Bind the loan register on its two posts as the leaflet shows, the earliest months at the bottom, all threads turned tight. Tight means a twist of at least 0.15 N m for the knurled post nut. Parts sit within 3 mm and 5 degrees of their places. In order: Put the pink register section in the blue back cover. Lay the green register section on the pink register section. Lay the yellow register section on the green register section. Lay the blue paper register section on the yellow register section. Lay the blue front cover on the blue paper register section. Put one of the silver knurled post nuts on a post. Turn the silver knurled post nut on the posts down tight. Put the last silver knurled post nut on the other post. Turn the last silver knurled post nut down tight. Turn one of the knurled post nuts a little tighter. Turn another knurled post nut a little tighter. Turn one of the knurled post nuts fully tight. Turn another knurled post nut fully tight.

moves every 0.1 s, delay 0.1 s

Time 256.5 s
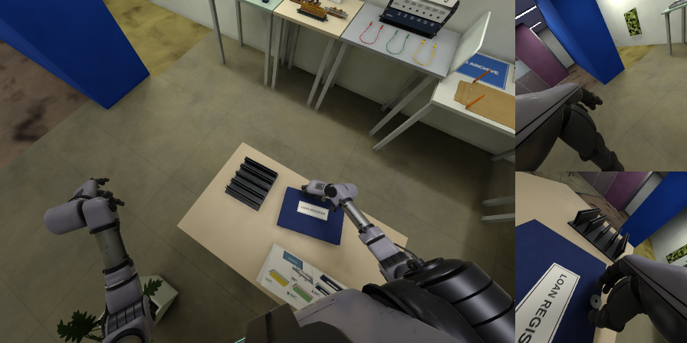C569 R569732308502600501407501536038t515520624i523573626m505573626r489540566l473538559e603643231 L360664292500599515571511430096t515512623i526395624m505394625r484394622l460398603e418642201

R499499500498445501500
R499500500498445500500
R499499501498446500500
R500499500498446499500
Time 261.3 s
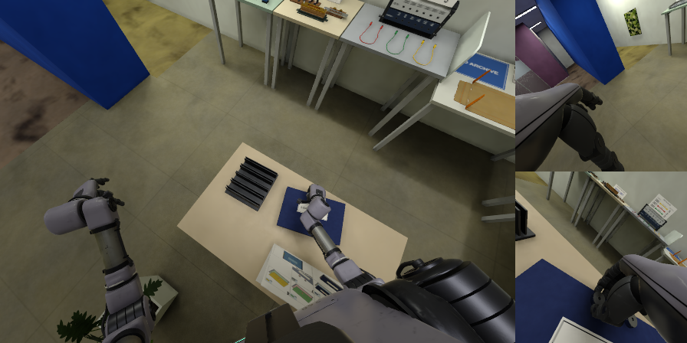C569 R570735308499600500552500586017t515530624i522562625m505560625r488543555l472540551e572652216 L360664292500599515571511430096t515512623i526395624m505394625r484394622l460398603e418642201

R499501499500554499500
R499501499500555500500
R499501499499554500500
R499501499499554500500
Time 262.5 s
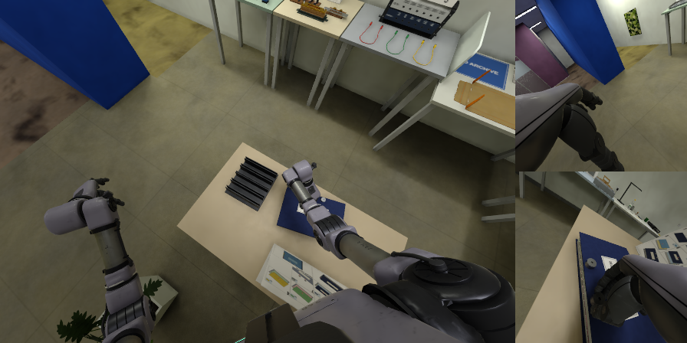C569 R569735308501600501559501419017t515529624i522562625m505560625r488543555l472540551e558649257 L360664292500599515570511430096t515512623i526395624m505394625r484394622l460398603e418642201

hold
Rt501511497i499493498m500494498
R500500500499498500500t500503499i500498499m500498499
R500496499499493500500t500499500i500501500m500501500
R499492499500488500500
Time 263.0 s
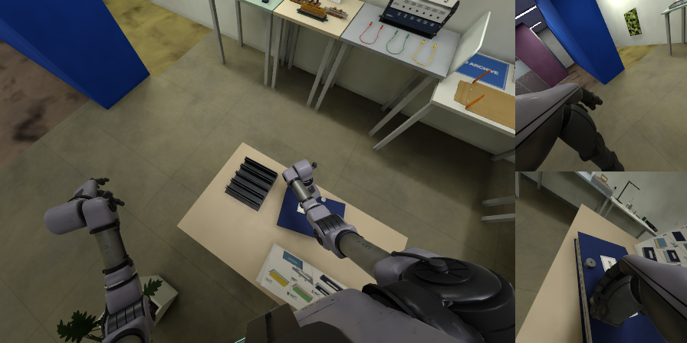C569 R570735308500600500560500420018t515528624i522562625m505561625r488543555l472540551e558649256 L360664292500599515570511430096t515512623i526395624m505394625r484394622l460398603e418642201

R499490500500484500500t500499500i500501500m500501500
R500491500500479500500i500501500m500501500
R500494500500466500500t500497500i500504500m500505500r500499502l500499502
R500498499500454500500t500494500i501507500m500509500r500499505l500499504
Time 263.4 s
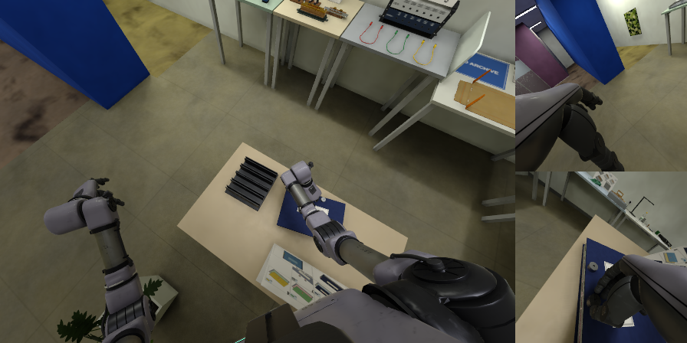C569 R569731308500600500576500435021t515527624i522564625m505562625r488543555l472540551e558651251 L360664292500599515570511430096t515512623i526395624m505394625r484394622l460398603e418642201

R499501499500447500500t500493500i501509500m500511500r500499505l501498505
R500501500501447499500t500495500r500499505l500498505
R501500500501445499500t500498500r500499505l500499504
R500500500501445500500r500499505l500500503
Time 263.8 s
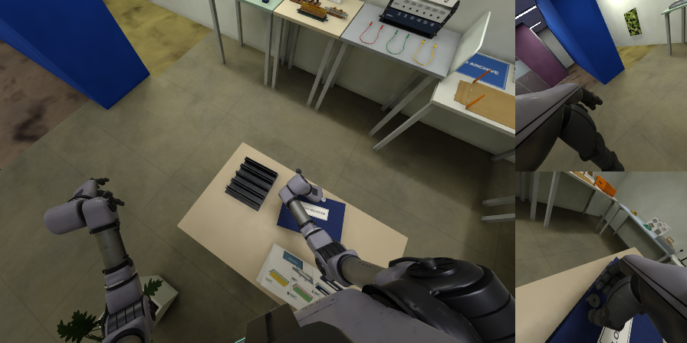C569 R569731308500600500600500499037t515521624i523572625m505572625r488541561l473538556e559653233 L360664292500599515570511430096t515512623i526395624m505394625r484394622l460398603e418642201

R500500500501445500500l500500502
R500500500501445500500
R501500500501445501500
R501500500501446501500
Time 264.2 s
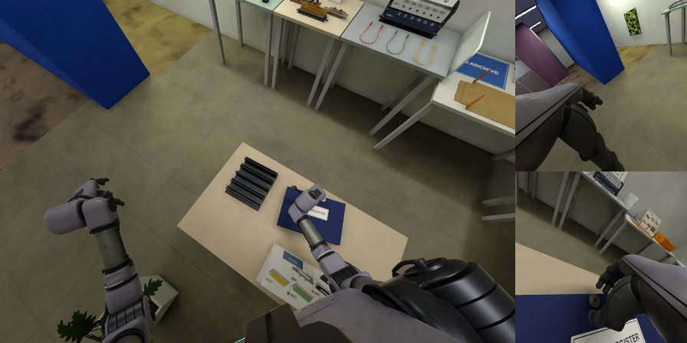C569 R569731308501600499571500570039t515520624i523574625m505573625r489540565l473538559e569652217 L360664292500599515570510430096t515512623i526395624m505394625r484394622l460398603e418642201

R501500500501448501500
R500500500501453501500
R500499501501456501500
R501499501500460501500
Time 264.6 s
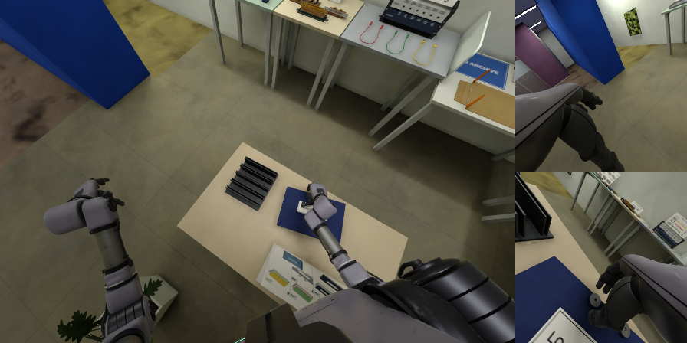C569 R569731307501600500498500600039t515520624i523574625m505573625r489540566l473538559e586648212 L360664292500599515570511430096t515512623i526395624m505394625r484394622l460398603e418642201

R500499501500461501500
R500500501500461501500
R500500500499458501500
R500500501499454501500
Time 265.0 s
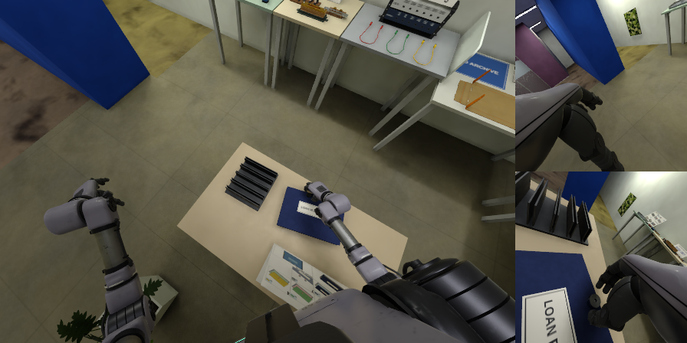C569 R569731307501600501445500583039t515520624i523574625m505573625r489540566l473538559e598645219 L360664292500599515570511430096t515512623i526395624m505394625r484394622l460398603e418642201

R500499502499451501500
R500499501499448501500
R499498501499447501500
R499498501499446501500
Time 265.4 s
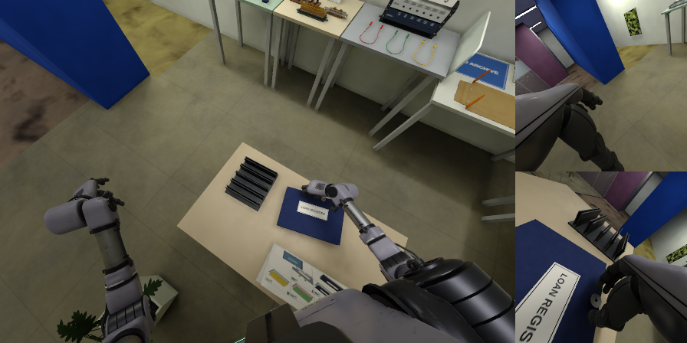C569 R570732307502600501404501527039t515520624i523574625m505573625r489540566l473538559e603643236 L360664292500599515571511430096t515512623i526395624m505394625r484394622l460398603e418642201

R499499501498445501500
R500499501498446500500
R499499501498446500500
R499499500498446499500
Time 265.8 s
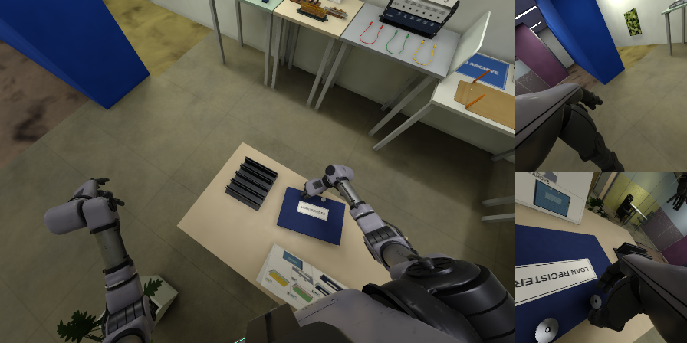C569 R570731308500600502409501459039t515520624i523574625m505573625r489540566l473538559e594645249 L360664292500599515571511430096t515512623i526395624m505394625r484394622l460398603e418642201

R499499500499445499500
R499499500499447499500
R499499500499456499500
R499499501499466498500
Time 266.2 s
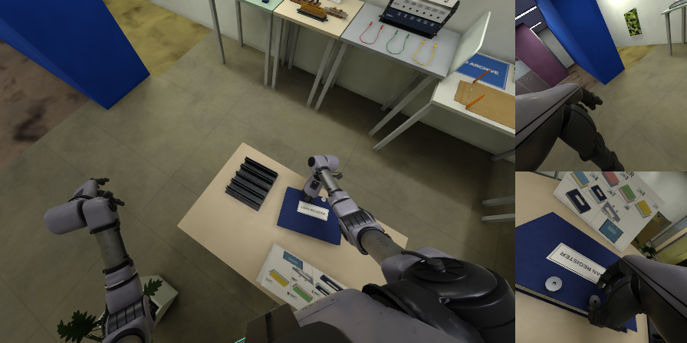C569 R570731307499600501470501404039t515520624i523574625m505573625r489540566l473538559e573647261 L360664292500599515571511430096t515512623i526395624m505394625r484394622l460398603e418642201

R500499500499480498500
hold
R500500500
hold
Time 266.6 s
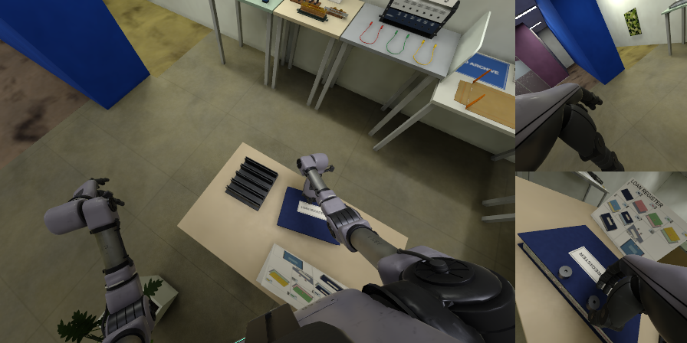C569 R570731307500600501494501400038t515520624i523574625m505573625r489540566l473538559e569647262 L360664292500599515570511430096t515512623i526395624m505394625r484394622l460398603e418642201

R499501501t500502500i500499500m500498500
R500506501500501500500t500505500i500495500m500495500
R500510501t500505500
R500511500500501500500t500505500i500495500m500495500
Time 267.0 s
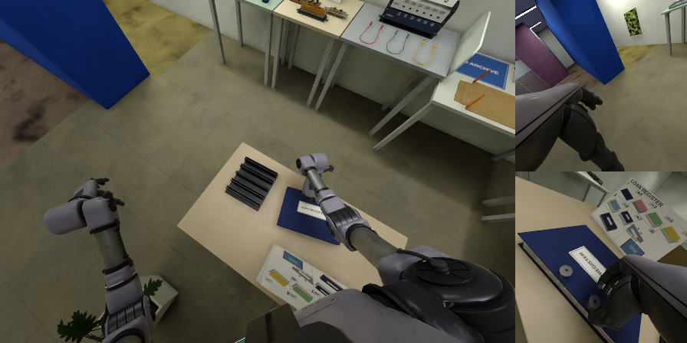C569 R569732308500600500494500400035t515522624i523572625m505572625r489540566l473538559e568647263 L360664292500599515570511430096t515512623i526395624m505394625r484394622l460398603e418642201

R500508500500502500500t500505500i500495500m500495500
Rt500504500i500495500m500495500
Rt500504500i500495500m500495500
R500501500500501500500t500499500i500495500m500495500
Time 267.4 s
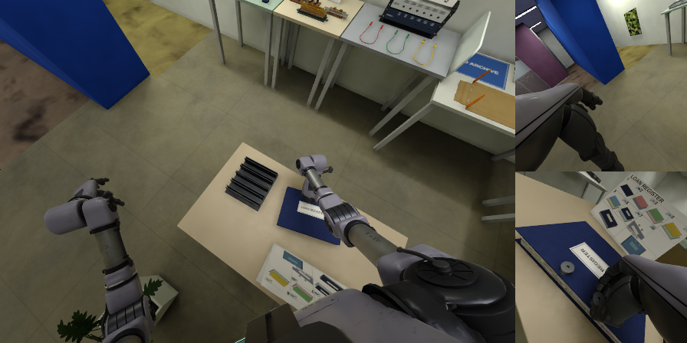C569 R569735308500600500492500400023t515527625i522566625m505565625r489540566l473538559e567646266 L360664292500599515570511430096t515512623i526395624m505394625r484394622l460398603e418642201

R500501500500502500500i499495500m500495500
R500501500501503500500i499494500m500495500
R500501500501505500500i499493500m500500499
R500501501501512500500t501503499i500497499m500498499
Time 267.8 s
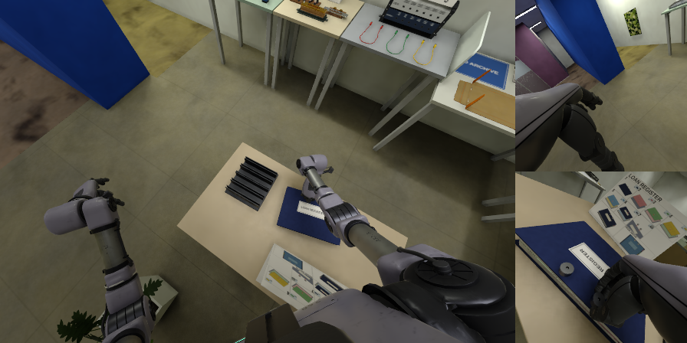C569 R569735308500600500489500401021t514526625i522563626m505561626r489540566l473538559e567646266 L360664292500599515570511430096t515512623i526395624m505394625r484394622l460398603e418642201

R500502502501521501500t501510498i500496498m500496498r500500499l500500499
R499502501501535501500t502516496i499493497m500492497r500500497l500500497
R499501501501546501500t502519495i499491497m500489496
R499501501501552501500r500500497
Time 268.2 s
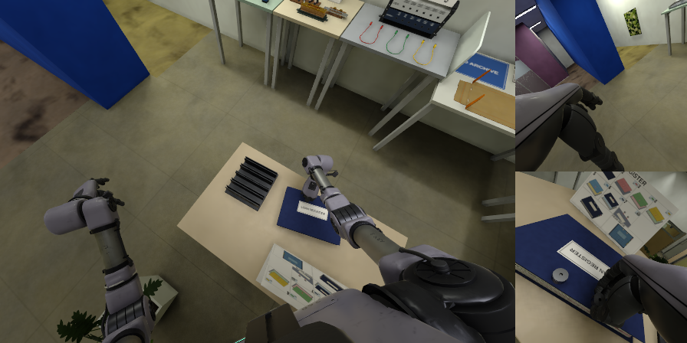C569 R570735308501600500460501408018t514528624i522561625m505561625r489540565l473538558e574646264 L360664292500599515570511430096t515512623i526395624m505394625r484394622l460398603e418642201

R500501501501554501500t502517495r500500497l500500498
R500501501501553501500l500500498
R500501501501553501500r500500497l500500498
R501501501501553501500r500501497l500501498
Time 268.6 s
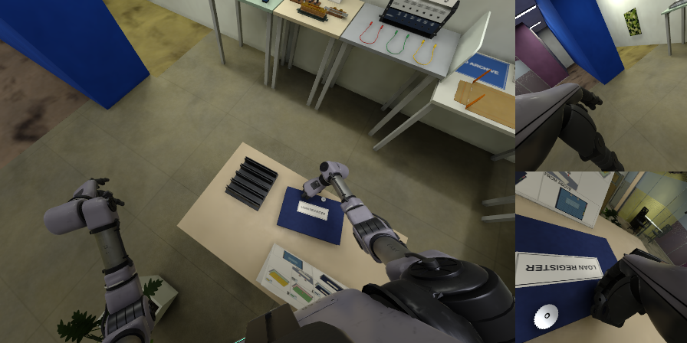C569 R569735308501600500405501468017t514529624i522561625m505561625r489540560l473538555e594645248 L360664292500599515570510430096t515512623i526395624m505394625r484394622l460398603e418642201

R501501501501554501500
R501501501501553501500r500501498l500501498
R501501501501554500500
R502501500501552500500r500501498l500501498
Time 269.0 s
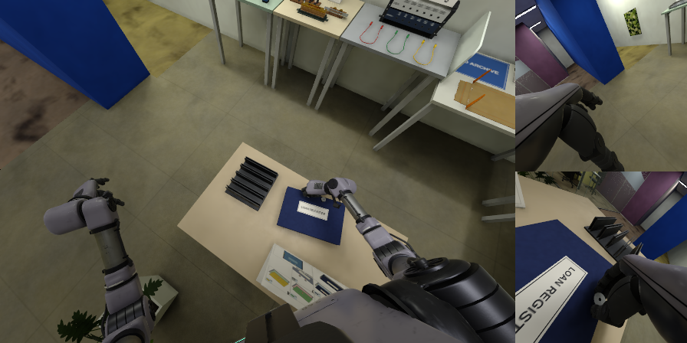C569 R569735308500600500406500534017t514529624i522561625m505561625r488541558l473538553e601644235 L360664292500599515570510430096t515512623i526395624m505394625r484394622l460398603e418642201

R502501500501549500500
R502501499501545500500
R502501499501542499500
R501501499501539499500
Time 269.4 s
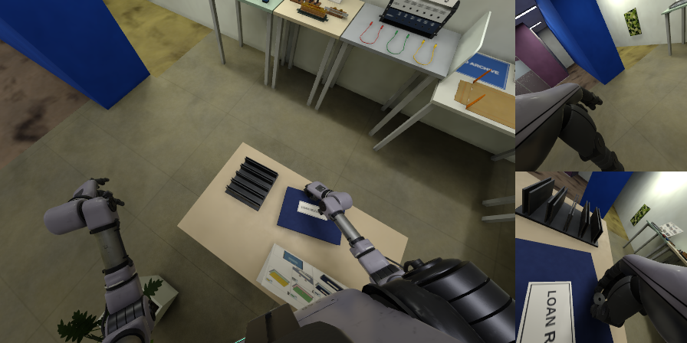C569 R569735308499600500456500590017t514529624i522561625m505561626r488542556l472539551e591647217 L360664292500599515570511430096t515512623i526395624m505394625r484394622l460398603e418642201

R501501499501538499500
R501501498500540499500
R500501498500544500500
R500501498500547500500
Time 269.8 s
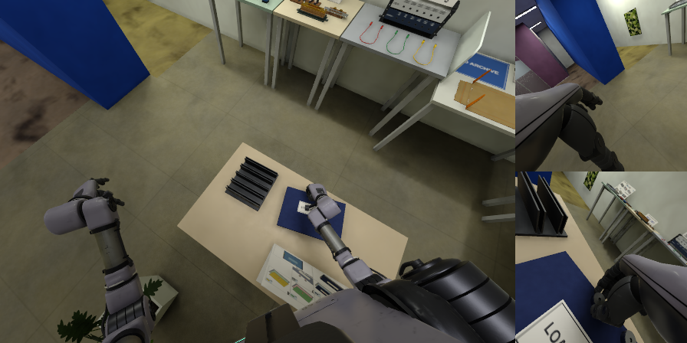C569 R569735308500600500511500599017t514529624i522561626m505561626r488542556l472539551e580650213 L360664292500599515570511430096t515512623i526395624m505394625r484394622l460398603e418642201

R501501498500550499500
R500501498500554499500
R500501498500554500500
R500501498500554500500
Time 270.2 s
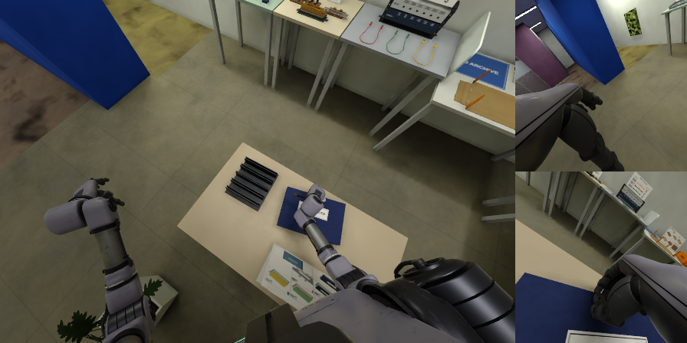C569 R569735308500600501567500574017t514529624i522561626m505561626r488542556l472539551e570652217 L360664292500599515571511430096t515512623i526395624m505394625r484394622l460398603e418642201

R500501498499554500500
R499501498499554500500
R499501498499555500500
R499501498499554500500
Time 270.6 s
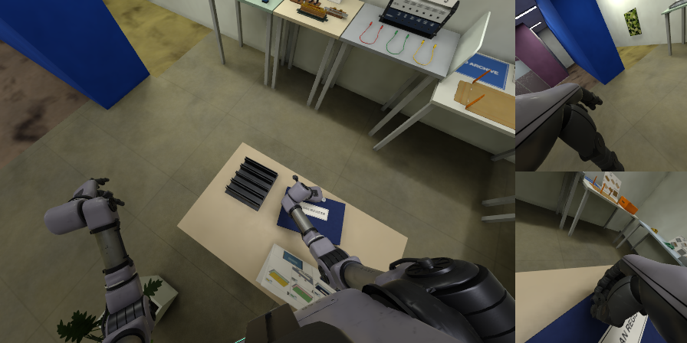C569 R570735308500600502600500497017t514529624i522561625m505561625r488542556l472539551e558653238 L360664292500599515571511430096t515512623i526395624m505394625r484394622l460398603e418642201

R499501498499553501500
R498501499499550501500
R498501499499543501500
R498501499499530501500
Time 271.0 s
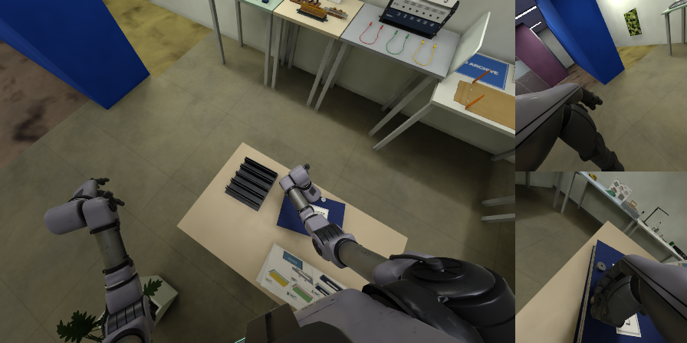C569 R570735308501600501573500432017t514529624i522561625m505561625r488542556l472539551e557650255 L361664292500599515570511430096t515512623i526395624m505394625r484394622l460398603e418642201

R498501499499516501500
hold
R498501499500501500500
hold
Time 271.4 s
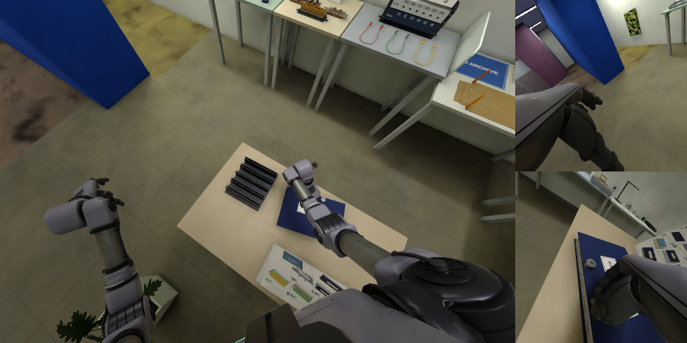C569 R570735308500600500558500419017t514529624i522561625m505561625r488542556l472539551e558649258 L360664292500599515570511430096t515512623i526395624m505394625r484394622l460398603e418642201

Ri499493498r500501500l500501499
R498501499500499501500t502508498i500496499m500495498
R498500499500498501500t500499500i500500499m500500501r500499500l500499500
R498498499500495500500i500501500m500501500r500499500l500499501
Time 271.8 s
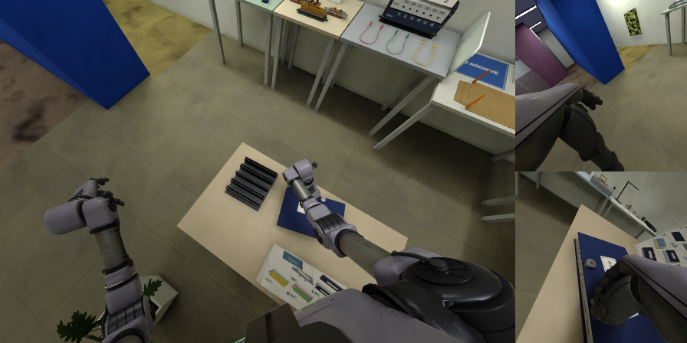C569 R570735308500600500559500419017t514529624i522561625m505561625r488543556l472540551e558649258 L360664292500599515570511430096t515512623i526395624m505394625r484394622l460398603e418642201

R498494500500491500500
R499491500500486500500t499500500i500501500m500501499
R500490500500482500500t500499500m500502500
R500493500500471500500t500495500i500505500m500506500r500500501l500500501
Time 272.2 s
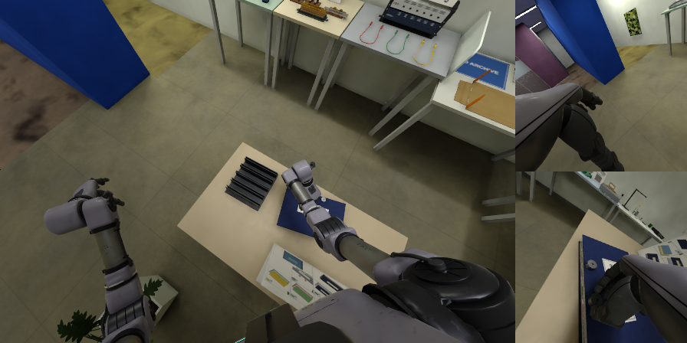C569 R570733308500600500568500427021t514527624i522563626m505562626r488542556l472539551e558650254 L360664292500599515570511430096t515512623i526395624m505394625r484394622l460398603e418642201

R500497500501458500500t501492500i501510500m500510500r500499505l500499504
R500500499500449499500m500509500r500499506l500499505
R500501499500446499500t501497500r500500506l500499505
R500500500501446500500r500499505l500499504
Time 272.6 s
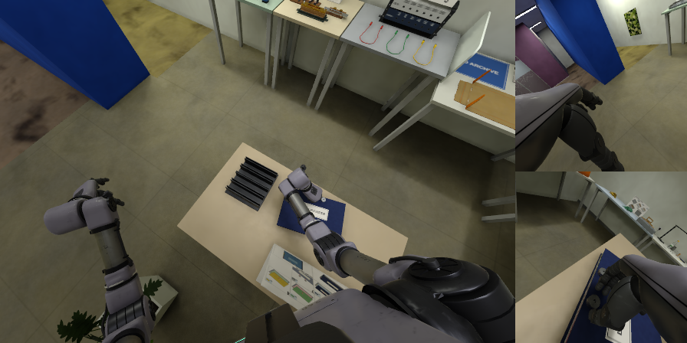C569 R570731308500600500596500473036t514520624i523571625m505571626r488541560l473538555e558653240 L360664292500599515570511430096t515512623i526395624m505394625r484394622l460398603e418642201

R500500499501445500500r500499504
R500500499501445500500r500499503l500500502
R500500500501445500500l500500501
R501500500501446500500
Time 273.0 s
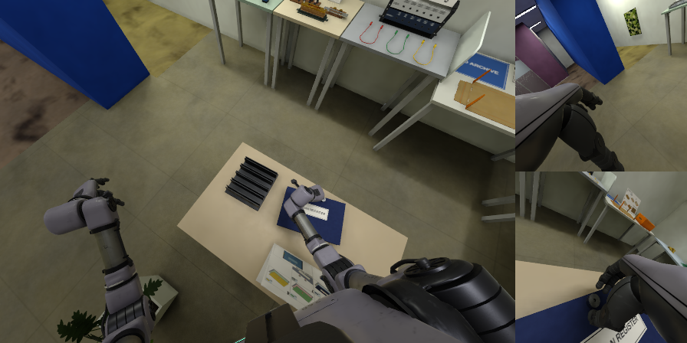C569 R569731308500600499588500548038t515520624i523573625m505573626r489540565l473537559e564653222 L360664292500599515570510430096t515512623i526395624m505394625r484394622l460398603e418642201

R501500499501445500500
R501500500501447501500
R501499501501450501500
R500499501501455501500
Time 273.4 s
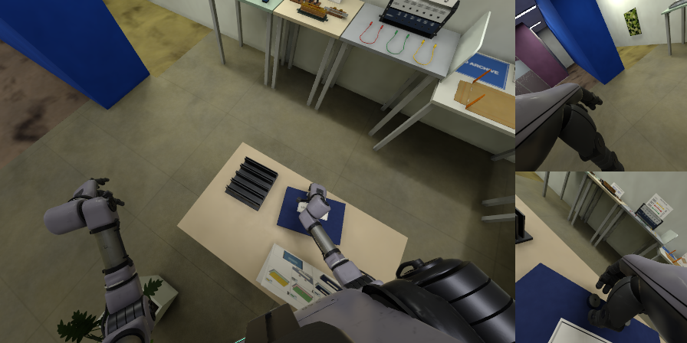C569 R569731308501600499529500596038t515520624i523573625m505573626r489540566l473538559e578650212 L360664292500599515570510430096t515512623i526395624m505394625r484394622l460398603e418642201

R500499500501458501500
R500500501500461501500
R501500501500462501500
R501500501499459501500
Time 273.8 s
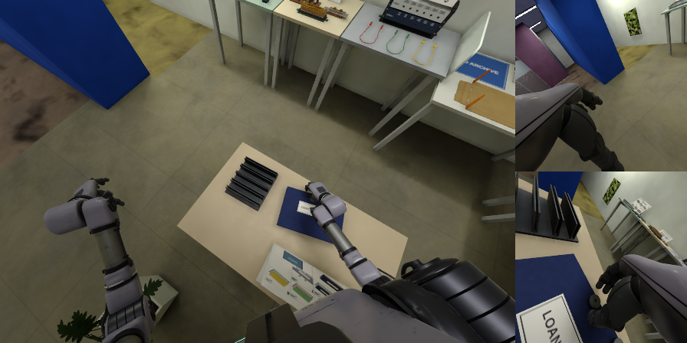C569 R569731308501600501469500595038t515520624i523573625m505573626r489540566l473538559e590647214 L360664292500599515570511430096t515512623i526395624m505394625r484394622l460398603e418642201

R501500500499456500500
R500499501499452501500
R499499501499449501500
R499498502499446501500
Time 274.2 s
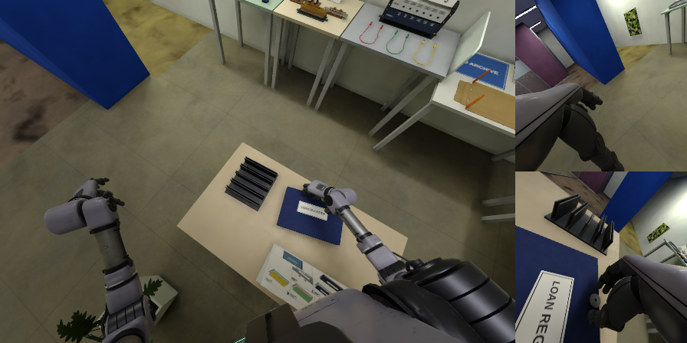C569 R570732307502600501420501560038t515520624i523573625m505573626r489540566l473538559e602644225 L360664292500599515570511430096t515512623i526395624m505394625r484394622l460398603e418642201

R499498501499445501500
R500499501498445501500
R500499501498446500500
R499499501498446500500
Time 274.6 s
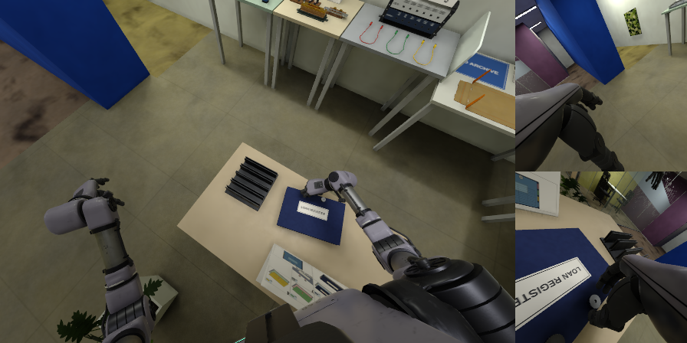C569 R570731308501600502403501477038t515520624i523573625m505573626r489540566l473538559e596645248 L360664292500599515571511430096t515512623i526395624m505394625r484394622l460398603e418642201

R499499500498445500500
R499499500499446499500
R499499500499446499500
R499500500499452498500
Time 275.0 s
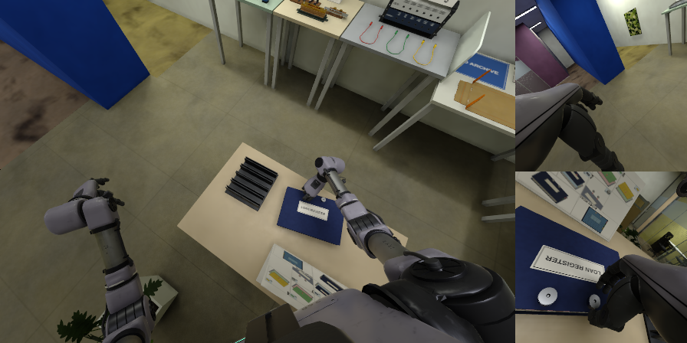C569 R570731308499600502448501415038t515520624i523573625m505573626r489540566l473538559e578646260 L360664292500599515571511430096t515512623i526395624m505394625r484394622l460398603e418642201

R499499500499461498500
R500499500499475498500
R500500499499488499500
R500500500
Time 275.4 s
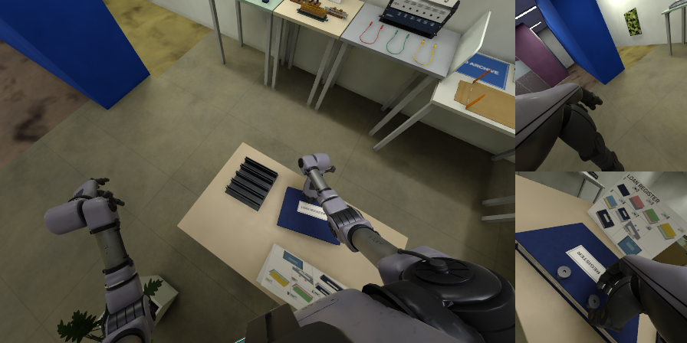C569 R569731308500600501491501400038t515520624i523573625m505573626r489540566l473538559e570647262 L360664292500599515570511430096t515512623i526395624m505394625r484394622l460398603e418642201

hold
Rm500499500
R500503500t500504500i500496500m500495500
R500509500500501500500t500505500i500495500m500494500
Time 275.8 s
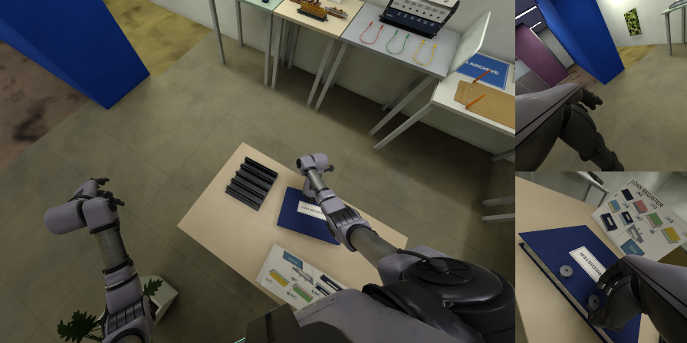C569 R569731308500600501494501400038t515520624i523573625m505573626r489540566l473538559e569647262 L360664292500599515570511430096t515512623i526395624m505394625r484394622l460398603e418642201

R500511500500502500500t500505500i500495500m500494500
R500509500t500504500i500495500m500494500
R500505500500501500500t500504500i500495500m500494500
R500502500500502500500t500504500i500495500m500494500
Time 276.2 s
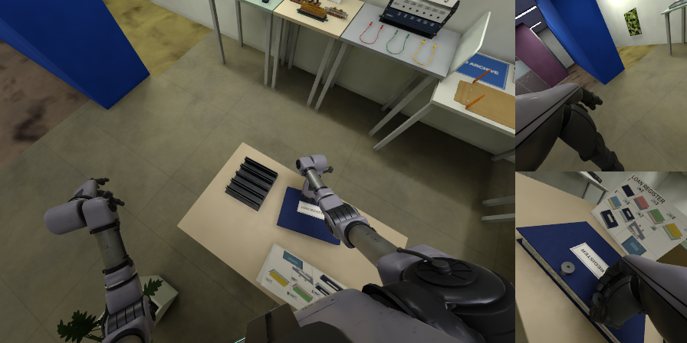C569 R569735308500600500492500400024t515526624i522566625m505564626r489540566l473538559e567646265 L360664292500599515570511430096t515512623i526395624m505394625r484394622l460398603e418642201

Rt500504500i499495500m500494500
Rt500499500i499494500m500494500
R500501500500502500500i500496500m500499500
R500501500500504500500t501511497i500496498m500495497r500500499l500500499
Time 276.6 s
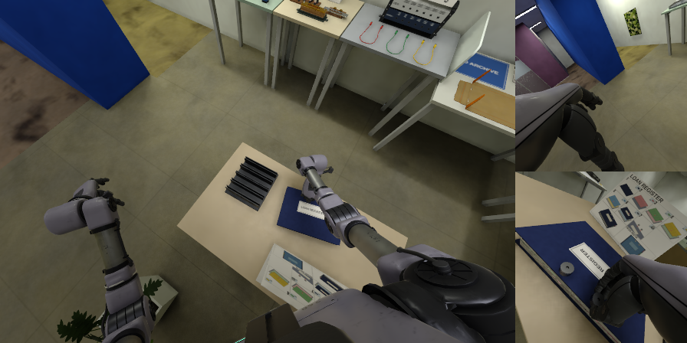C569 R569735308500600500491500400020t515526625i522562626m505560626r489540566l473538559e567646265 L360664292500599515570511430096t515512623i526395624m505394625r484394622l460398603e418642201

R500501501501509500500t502522494i499493497m500492496r500500497l500500497
R500501501501517500500t503527491i499489496m500489494
R500501500500529500500m500489495r500500497
R500501500500542500500i499488496m500488495r500500497l500500498
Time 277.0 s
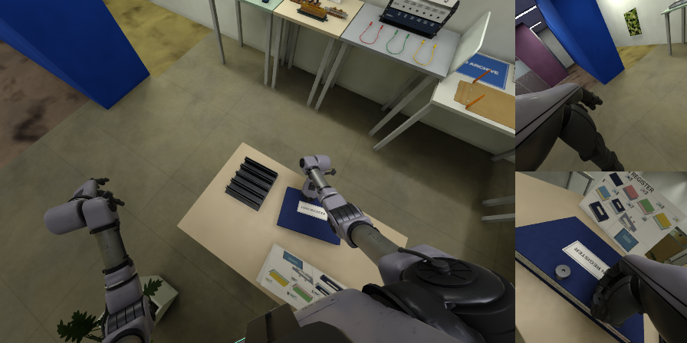C569 R569735308500600500473501404017t514529624i522562625m505560625r489540563l473538557e570646265 L360664292500599515570511430096t515512623i526395624m505394625r484394622l460398603e418642201

R500501500501550501500t503524492l500500498
R501501499501552501500r500500497l500500498
R501501499501554501500r500501497l500501498
R501501500500553501500
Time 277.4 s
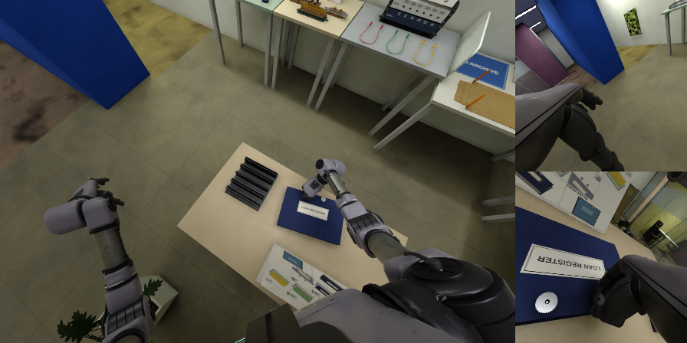C569 R569735308501600500412501452016t514529624i522562625m505560625r489540559l473538554e589646254 L360664292500599515570511430096t515512623i526395624m505394625r484394622l460398603e418642201

R501501499501553501500r500501497l500501498
R501501499501553501500
R501501499501553501500
R501501499501553501500r500501499l500501499
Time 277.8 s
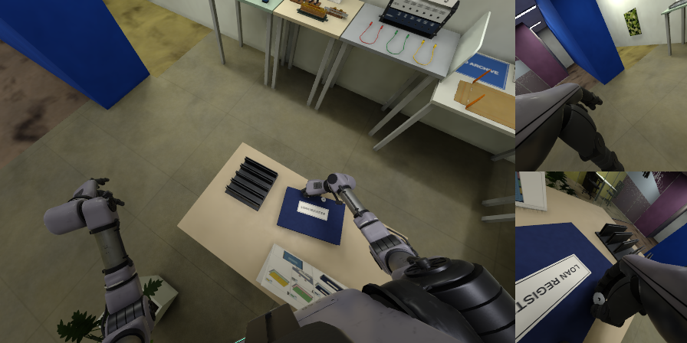C569 R569735308500600500403500525016t514529624i522562625m505560625r488541556l473539552e601644237 L360664292500599515570511430096t515512623i526395624m505394625r484394622l460398603e418642201

R501501498501552500500
R501501498501549500500
R501501498501547500500
R501501498501544500500
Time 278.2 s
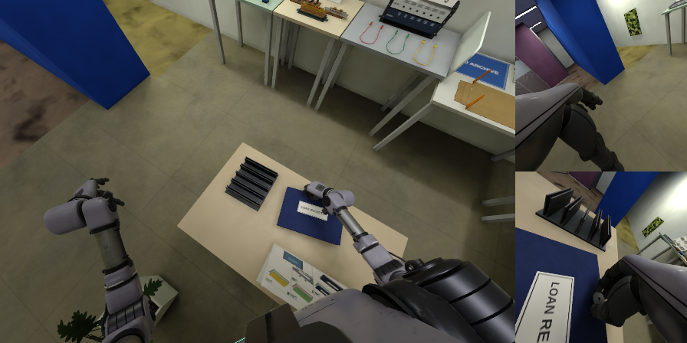C569 R569735308500600500444500583016t514530624i522562625m505560626r488542556l472540552e596646220 L360664292500599515570511430096t515512623i526395624m505394625r484394622l460398603e418642201

R500501498500541499500
R500501498500539499500
R500501498500539499500
R500501498501540499500
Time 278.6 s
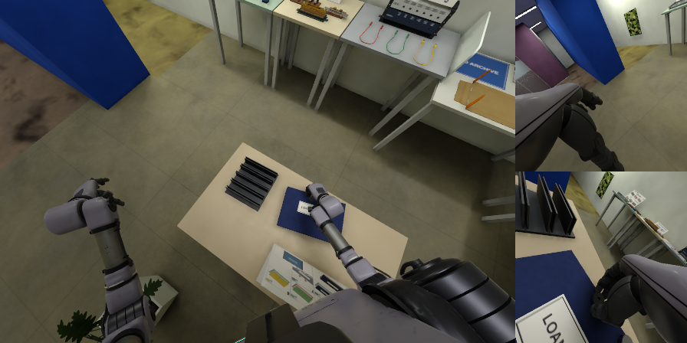C569 R570735308500600500490500599016t514530624i522562625m505560626r488542556l472540552e586648214 L360664292500599515570511430096t515512623i526395624m505394625r484394622l460398603e418642201

R499501498500543499500
R499501498500547500500
R500501499500552500500
R499501499500553500500
